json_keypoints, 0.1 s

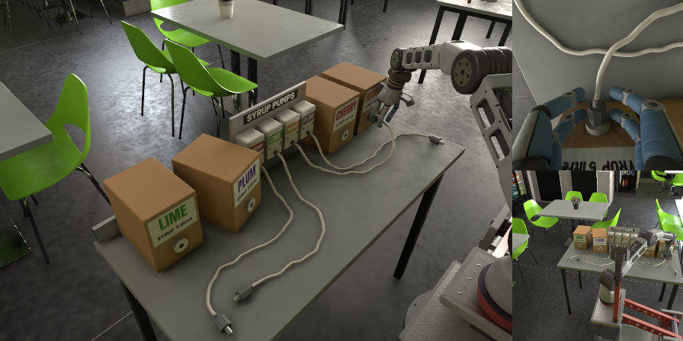R -157 -622 66, -1 -15 -99, 100 -4 0, 35, tips 18 -25 146, 18 26 147, -18 26 147, -18 -25 147. Camera 1042 -80 836, -54 -55 -64, -71 71 -1
{"arm": {"points": [-156.7, -603.0, 184.6, -184.8, -620.6, 66.0, -129.9, -622.5, 66.0], "thumb": [18.4, -25.2, 146.5], "index": [18.4, 25.7, 146.8], "middle": [-18.4, 25.8, 146.9], "ring": [-18.4, -25.3, 146.5]}}

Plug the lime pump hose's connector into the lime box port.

{"arm": {"points": [-156.7, -603.0, 186.3, -185.6, -620.5, 67.8, -129.0, -622.5, 67.8], "thumb": [18.4, -27.2, 146.4], "index": [18.4, 27.6, 146.8], "middle": [-18.4, 27.7, 146.9], "ring": [-18.4, -27.3, 146.5]}}
